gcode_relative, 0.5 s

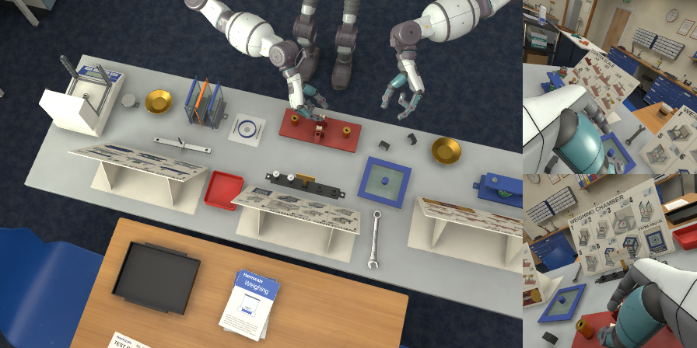R 719 121 121, 6 81 -58, 99 -13 -8, 16, tips 21 32 154, 23 84 155, 9 53 88. L 711 368 249, 75 -34 -58, -41 -91 0, 27, tips 21 -25 153, 22 -91 155, 9 -54 92. Base. Camera 1622 269 1933, -32 -15 -94, -28 96 -6

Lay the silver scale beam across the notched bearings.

T1 G91 G1 X16.0 Y-15.1 Z4.9 A0.0 B0.0 C0.0 S7.9
T1 M100 (thumb) 0.9 8.7 -2.0
T1 M100 (index) 1.1 -8.1 -1.9
T1 M100 (middle) 0.1 1.4 1.9
T2 G91 G1 X0.0 Y0.0 Z0.0 A0.0 B0.0 C0.0 S27.1
